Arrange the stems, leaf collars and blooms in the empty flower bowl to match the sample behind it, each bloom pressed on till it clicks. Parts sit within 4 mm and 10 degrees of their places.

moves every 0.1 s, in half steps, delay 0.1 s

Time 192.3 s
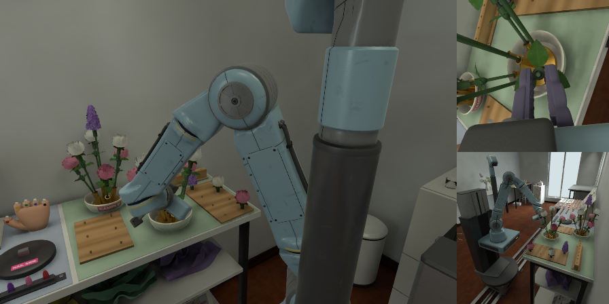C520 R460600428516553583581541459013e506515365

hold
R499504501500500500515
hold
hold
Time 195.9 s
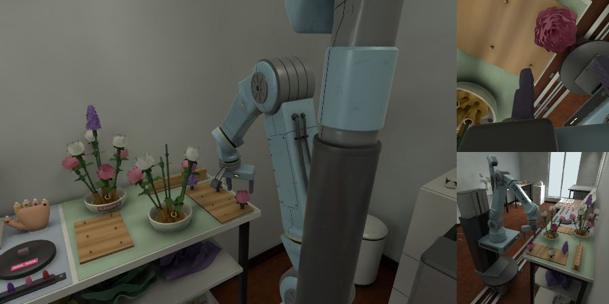C520 R502608457505597523597501474061e524512381

hold
R500502503
R500500500
hold
R500502500
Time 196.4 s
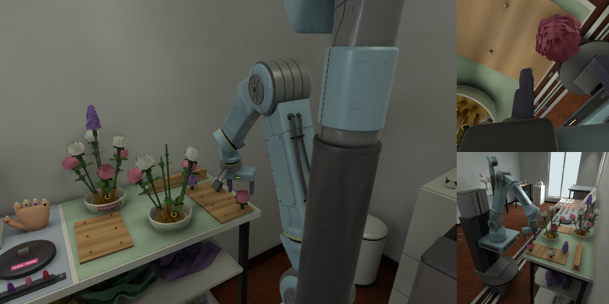C520 R503609459505597522597501476061e523514384

R503514506
R505530514
R505538520
R506538521
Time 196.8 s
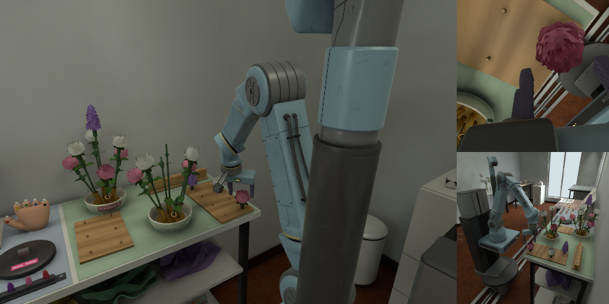C520 R503614461505597522597501476061e522515387

R508532517
R508524512
R507514507
R504510504
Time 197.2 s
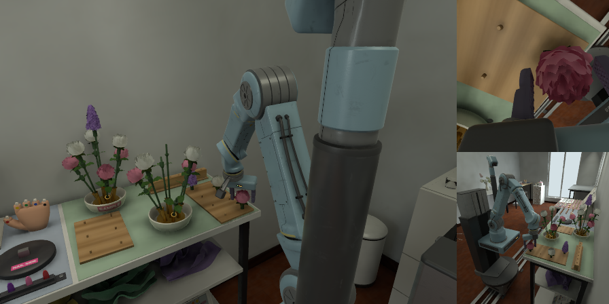C520 R505620464505597522597501476061e520517393

R503506503
R503506503
hold
hold
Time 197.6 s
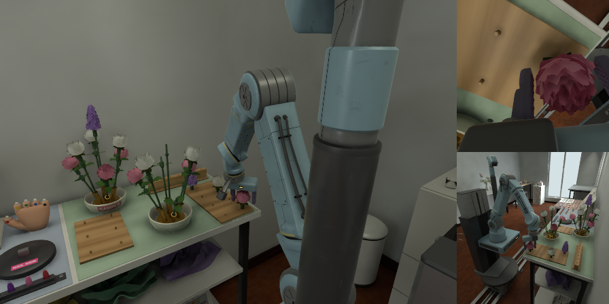C520 R505622465505597522597501476061e519518394

R500498500500502500460
R500500500499500499460
R500500500500500500460
R500500500500500500460
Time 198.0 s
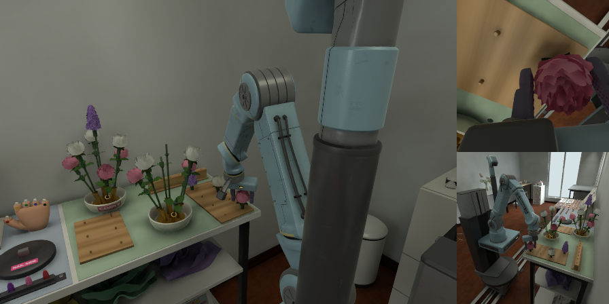C520 R505622465505597522597500476052e519518394

R500500500500500500490
R500500500500500500490
R500500500500500500490
hold
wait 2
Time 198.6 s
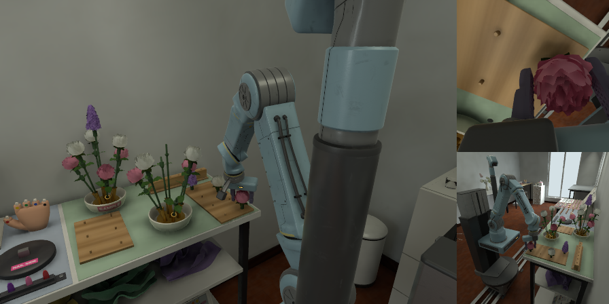C520 R505622465505597522597500475052e519518394

hold
R500486500
R500470497
R498458489501498501500
R494454476504496502500
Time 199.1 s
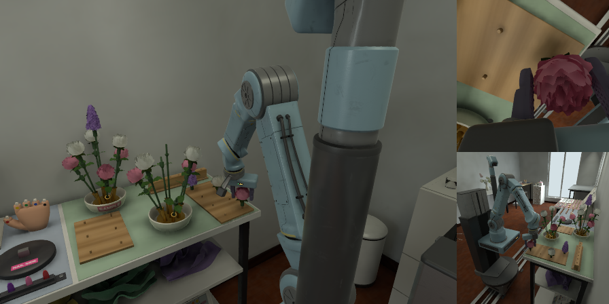C520 R505617464505597522597501475052e520517392

R482450451508492503500
R471450431514490506500
R461452424515488508500
R453452424518486508500
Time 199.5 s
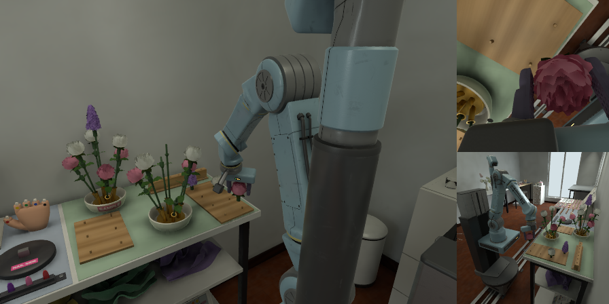C520 R501607453500595530598506482052e526511379

R444456426520486506500
R440458427520486506500
R434460433520486506500
R428460438520486506500
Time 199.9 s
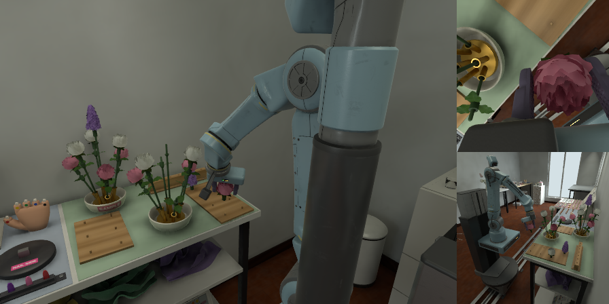C520 R490598438493591542599512492052e537508363

R423462444520486506500
R418464448520486506500
R416466458520486506500
R419472466518488505500
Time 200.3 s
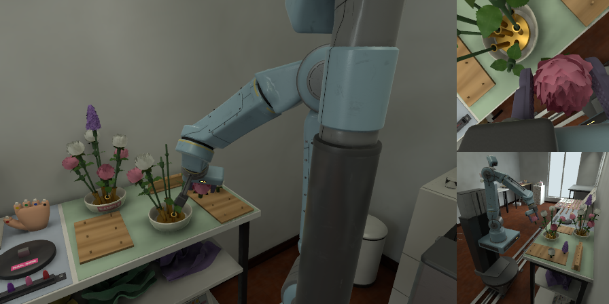C520 R471588424483582555598517506052e541507358

R433482478514492503500
R451494491510494502500
R472506502
R487514507
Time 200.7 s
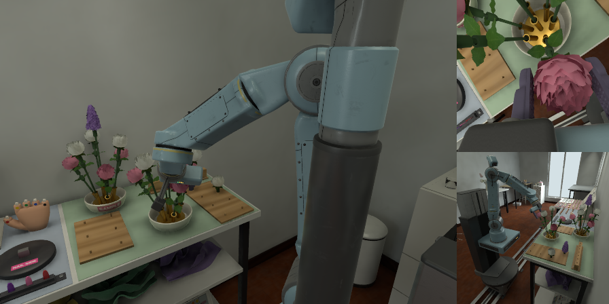C520 R458585420478576561598517514052e535508359

R497510506501500501500
hold
hold
hold
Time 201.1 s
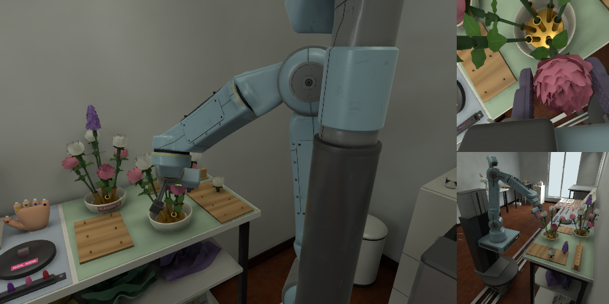C520 R458587421477575562597518514052e533508360

R500506503
R500510506
R500512506
R500512506500500503500
R497512506
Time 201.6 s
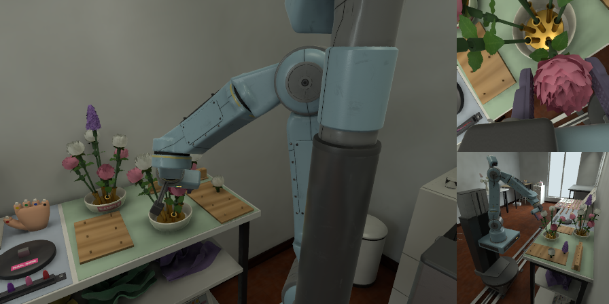C520 R457589422477575562597518514052e532508361

R497510506500498500500
hold
hold
hold
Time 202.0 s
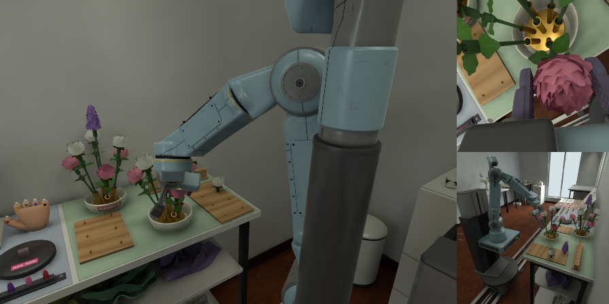C520 R457591423476575562597519515052e531508362

R497510506
R494520508
R494520508
R495520510
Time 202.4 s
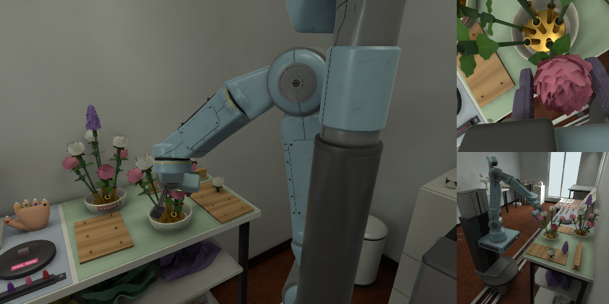C520 R457592423477575562597518514052e529508362

R495522513499500501500
R495520513
R497510508
R501502504
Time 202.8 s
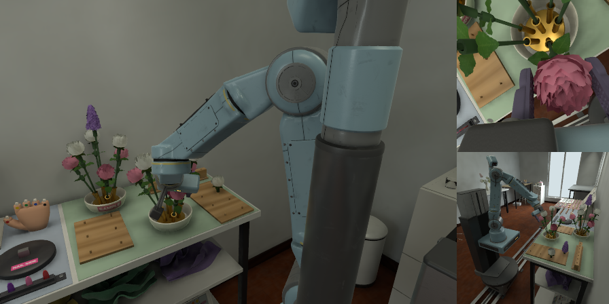C520 R457592423478575562597518514051e529508363

R503496500
R501490499
hold
hold
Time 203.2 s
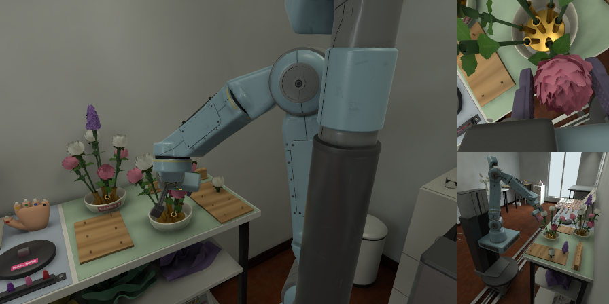C520 R457591423477575562597519514052e530508362

hold
R499504501
R498510504
R498508504
R499502501500500500510
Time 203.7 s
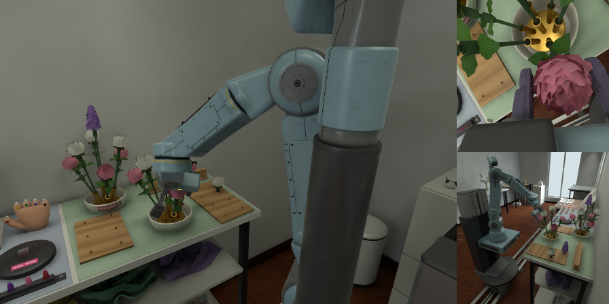C520 R457592424477575562597519514051e530508362

hold
hold
hold
hold
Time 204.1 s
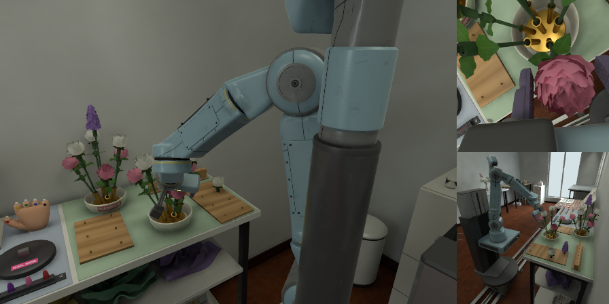C520 R457592424477575562597519514062e529508362

hold
R500492492
R499482482
R505468468
R513462461
R520460462499498499500
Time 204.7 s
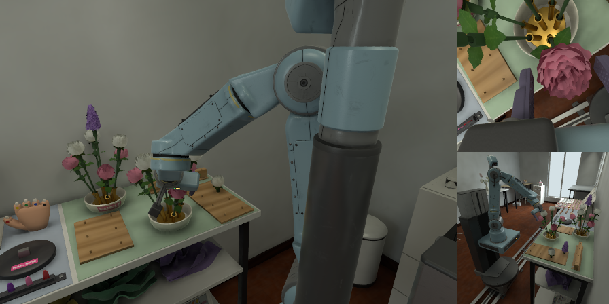C520 R457588420477575562597519514062e533508360

R526468473497498497500
R547480492495496494500
R569490509490492490500
R581500531488490490500
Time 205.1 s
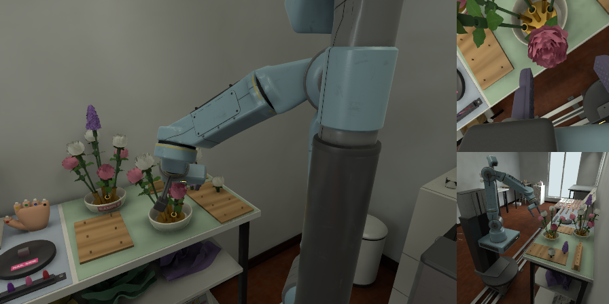C520 R464581414477577560597517516062e543507355

R583510545488490490500
R582516561486492488500
R573520569488492490500
R560526578488490490500
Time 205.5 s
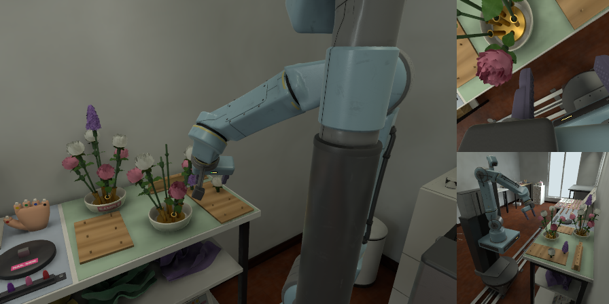C520 R482583423480584550597511521062e552507353

R552530585488490490500
R535534590489490488500
R525534591489490488500
R513536595489488491500
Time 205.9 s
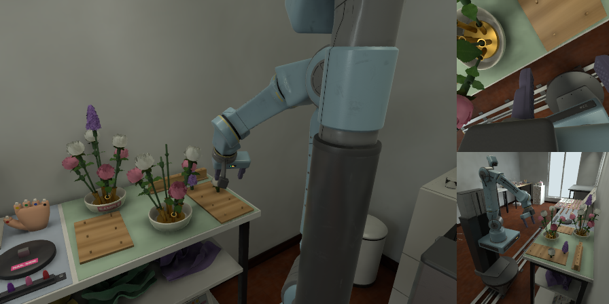C520 R492588439482589542596507527062e543507361

R504538595489490491500
R493540595489490491500
R482540591490490493500
R475538587489490494500
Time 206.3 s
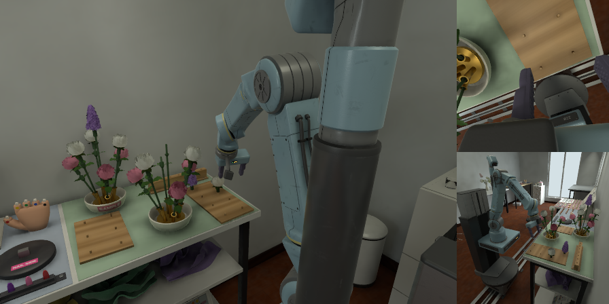C520 R493597462486594531594502535062e523512378

R468540582489490494500
R468534565492492494500
R473526544493492496500
R481522529
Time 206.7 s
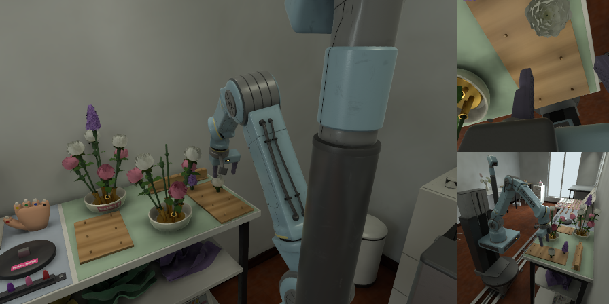C520 R487606480489597523591501541062e511522396

R491518517499498499500
R496508507
hold
hold
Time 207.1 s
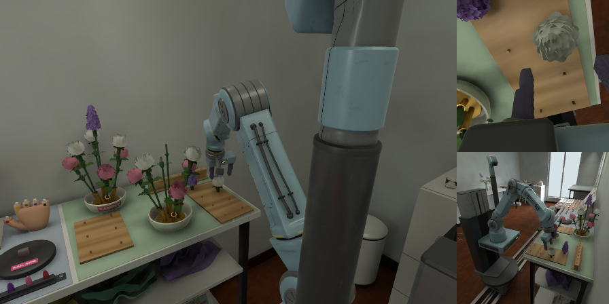C520 R485609484490597520590500544062e508526402

hold
R497516506
R493530512e482518516
R491540520
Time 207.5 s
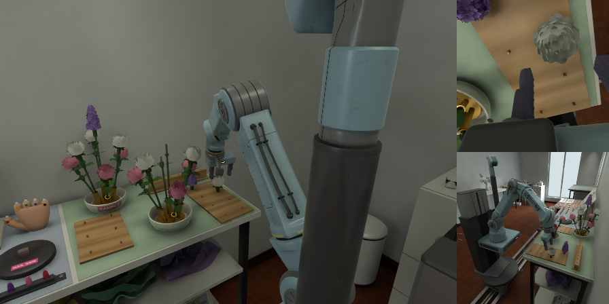C520 R484610485490597520590500544062e508526403

R491540520
R495532518
R497522514
R501514510
